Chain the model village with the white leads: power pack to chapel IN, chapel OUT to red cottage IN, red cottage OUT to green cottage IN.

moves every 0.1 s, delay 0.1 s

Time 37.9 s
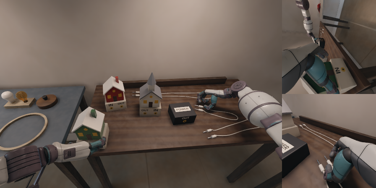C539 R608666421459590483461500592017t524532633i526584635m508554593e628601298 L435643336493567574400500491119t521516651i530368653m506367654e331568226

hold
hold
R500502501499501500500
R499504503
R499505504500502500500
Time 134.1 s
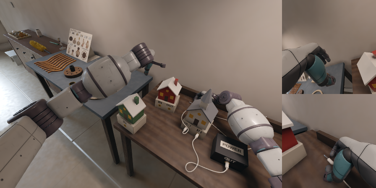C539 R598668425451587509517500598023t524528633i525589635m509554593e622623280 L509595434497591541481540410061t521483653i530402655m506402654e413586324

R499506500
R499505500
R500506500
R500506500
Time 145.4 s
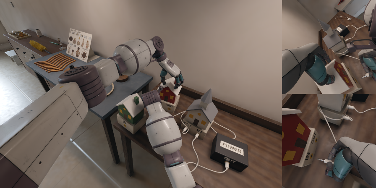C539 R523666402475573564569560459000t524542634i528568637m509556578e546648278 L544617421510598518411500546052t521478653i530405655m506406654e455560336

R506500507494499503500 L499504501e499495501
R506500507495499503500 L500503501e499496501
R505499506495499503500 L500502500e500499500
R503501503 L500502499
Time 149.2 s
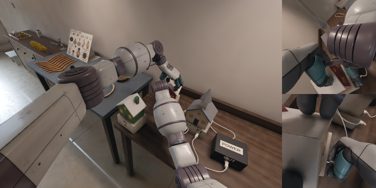C539 R534666420472577558566559453000t519542633i529565635m509556578e549640295 L544621422509597521410499544055t514481652i529405655m506406654e454561338

R502500506 L501516505t500501500i500499500m500499500
L501511505
R502500505 L501507505t500501500i500499500m500499500
L500501504t501500500i500499500m500499500
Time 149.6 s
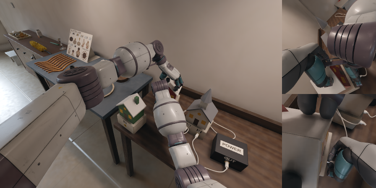C539 R534666419472577558566559453000t518542633i528565635m509556578e549640294 L544621422509597521411499545059t514483652i529403655m506405654e454561337

L500495503i500498500m500498500
L500490503t500501500
L500489501t502501501i500498500m500497500
R501501502 L500494500t504500501i501499500m500497500e502493500
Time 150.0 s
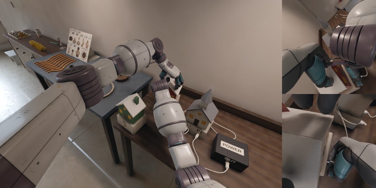C539 R533665418472577558566559453000t519543634i528566635m509556578e548640293 L544618421509598520411500545061t515484652i529402655m506404654e453559336

Rt511522487i503483489 Lt505499501
L500502500t504499501
Lt503499500
Lt502500500
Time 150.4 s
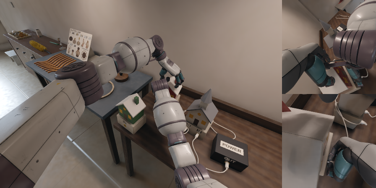C539 R533665419472576558566559453000t521542634i528566636m509556578e548639294 L544616422510598520411500545063t519484653i530401655m506401654e453557337

hold
hold
L500505499
hold
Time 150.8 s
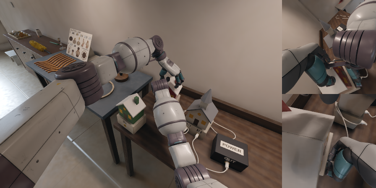C539 R533665419472576558566559453000t524542634i528566636m509556578e548639294 L543616422510598520411500545062t521484653i530401655m506401654e453558337

L500504499
hold
hold
Rt504516492i501489494 L501503502499502500500t500497500i500502500m500502500
R500502498t501504499i500497499 L501504503499503500500t500495500i500505500m500505500
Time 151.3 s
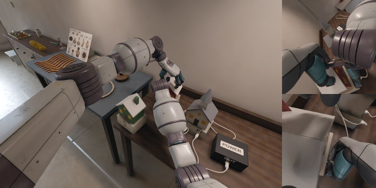C539 R533665419472576558566559453000t524542634i528566636m509556578e548639294 L543616422510598519411500545062t521484653i530401655m506401654e453558337

Rt500499500i501500500 L503507503499503500500t500499500i500501500m500501500
R499502497i500501500 L502508502t501492500i500505500m500502500
R495503493t501499500 L501506501t500499500i500502500m500501500
R491503489t500499500i500502500 Lt500497500i500503500
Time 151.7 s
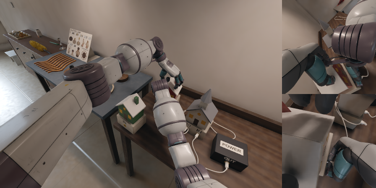C539 R533666419472576558566559453000t523541635i528566636m509556578e548640293 L544619423511598518412501548056t521480653i530404655m506403654e459558336

R489504487t500496500i500505500 Lt500497500i500502500
R490504487t500492500i499512500m500499505 Lt500495500i500503500m500502500
R495502493t501492499i499513500m500498509 Lt500499500i500499500m500501500
Rt501497499i499509500m500499510
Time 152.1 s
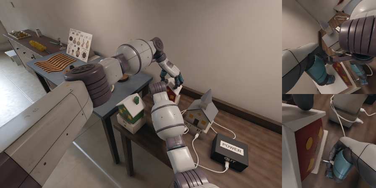C539 R530667414472577558566559453006t523537634i528571636m509556579e547642290 L544619423510598518412500548051t521478653i530407655m506405654e460559336

Rt501501499i499503500m500500509 Lt500501500
Rt500503500
Rt500501500i499498500m500500504
Rt500504500i500495500
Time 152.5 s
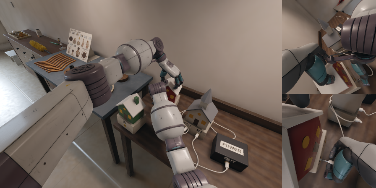C539 R530667413472577558566559453012t524535633i526580636m509554591e546642289 L544619423510598518412500548053t521479653i530406655m506406654e460558336

Rt500505500i500495500
Ri501495500
Ri501495500 Lt501499500
Rt500502500i501495500
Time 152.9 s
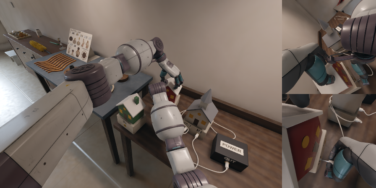C539 R530667413472577558566559453006t524539634i526575636m509554593e546642289 L544619423510598518412500548053t521479653i530406655m506406654e460559336

Rt500503500i501495500
Rt500504500i500495500
Rt500505500i500495500
Rt500505500
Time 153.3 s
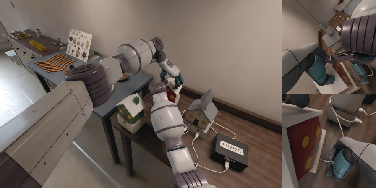C539 R530667413472577558566559453000t524542634i528569636m509554593e546642289 L544619423510598518412500548052t521479653i530406655m506406654e460559336

Rt500505500
Rt500505500
Rt500505500 L500501500
Rt500502498i500497498
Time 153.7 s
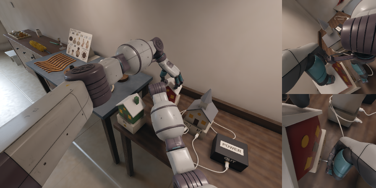C539 R530667413472577558566559453000t524548634i528566636m509554593e546642289 L544619423510598518412500548052t521479653i530406655m506406654e460559336

Rm500500497
Rt501501498i501497498m500499496 Lt501499500
L500502500i500502500m500501500
R502500500500499500500t500502499m500500496 L500509500500499499500t500497500
R503500500500497500500 L501517499500498499500t501494500i500504500m500502500
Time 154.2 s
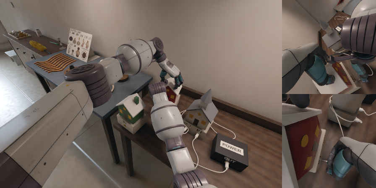C539 R530667413472577558566559453000t524548633i528565635m509553589e546642289 L544619423510598518412500548052t521478653i530406655m506406654e460559336

R504500500499497500500m500501497 L501522499500498500500
R504501501499497500500 L501527500
R506502508 L501528501i501504499
R507502514 Lt505493500
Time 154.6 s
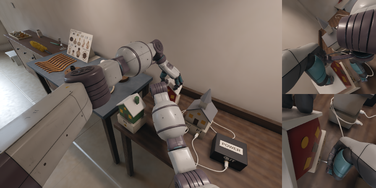C539 R531666414471577557567559455000t524548633i528565635m509554586e549642291 L545621424511597520411500546052t517479653i529406655m506408654e460561338

R508500518
R507499517
R505498513
hold
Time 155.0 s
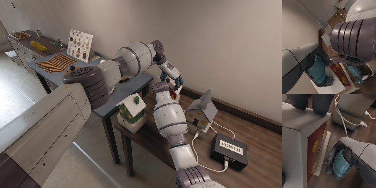C539 R534667418470577556568559456000t524548633i528565635m509554586e549641294 L545621424510597520411500546054t514480652i529405654m506406654e458561338

hold
hold
L500525504
R501499506
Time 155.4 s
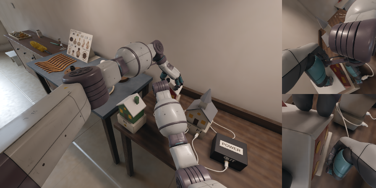C539 R534667419470577556568559456000t524548633i528565635m509554586e549640295 L545621424510597521411500546054t514480652i529405654m505406654e458561338

R501499507
R501500509i500499499
R501500509
hold
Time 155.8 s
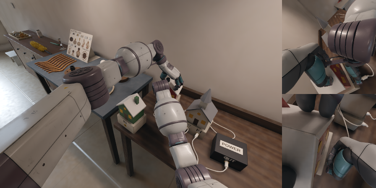C539 R534666420470577556568559456000t524548633i528565635m509554586e549640295 L545621424510597521411500546054t514480652i529405654m506406654e458561338

hold
hold
R501502505 L499520503t505495501i501503500m500501500
L499516503t501499500i500501500
L499511503t500501500i500499500m500499500
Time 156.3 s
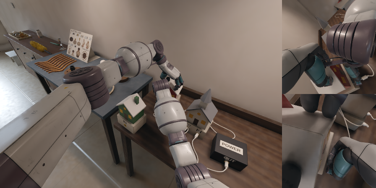C539 R534666420470577556568559456000t524548633i528565635m509554586e549639296 L545621424510597520411500546054t513480652i529405654m506406654e458561338

L499507503
Rt500501499 L499501503t501502500i500499500m500499500
L500495502i500499500m500499500e502493500
Re504499500 L500491501t500503500i500498500m500498500e501491500
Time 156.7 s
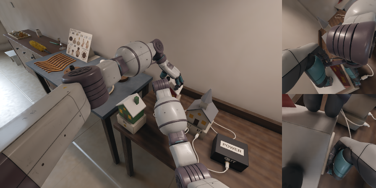C539 R534665420470577556568559456000t524548633i528565635m509554586e549639294 L544620423510598519411500546057t513481651i529403654m506405654e458560336

L500491500t502501501m500496500e501493500
L500496499t505501501e502498499
Rt501505498i501494497 Lt506500501i501499500e502502499
Rt501508497i501492496m500500497 Lt505500501
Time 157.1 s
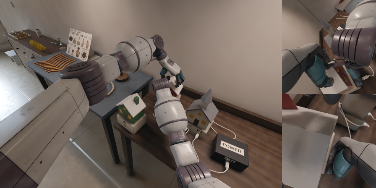C539 R534665420470577557568559456000t524548632i528566635m509554586e550639295 L544615423510598519411500546062t515483652i529401654m506401654e457557337

Rt501503499i501496498m500500496 Lt503500501
Rt500501500i500498499 Lt502500501
Rt501500500m500500499
Rt500500499m500500501
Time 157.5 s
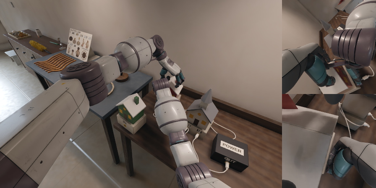C539 R534665420470577557568559456000t524550632i528565635m509555583e550639295 L544616423510598519411500546063t520484653i530401654m506401654e457557336

Rt500501499m500500502 L500505500
Ri501499499m500500502
Rt500501500m500500502
hold
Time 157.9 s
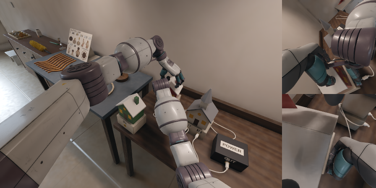C539 R534665420470577556568559456000t524548632i528565635m509554584e550639295 L544616423510598519411501546063t521484653i530401654m506401654e458557337

Ri500499500
Rt501500500i499500500m500500501 L501503500500501500500t501496500i500503501m500503501
R500503499t500495501i499506501m500500504 L502504501500503500500t501495500i500505501m500505501
Rt500490501i498513501m500500507 L502505501i500505500m500505500
R500503498t500489501i498514501m500500503 L503508500t500492499i500505499
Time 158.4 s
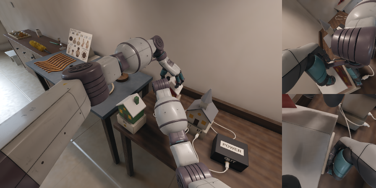C539 R534665420470577556568559456000t524547633i528566635m509554586e550639295 L545617423511598519412501548058t521481653i530403655m506403655e459557336

R498502496t500492500i499510500m500500504 L501507501t500500499i500501500
R494503491 L500504500t499500500
R492503488i500501500 L500502500t500501500
R493503488
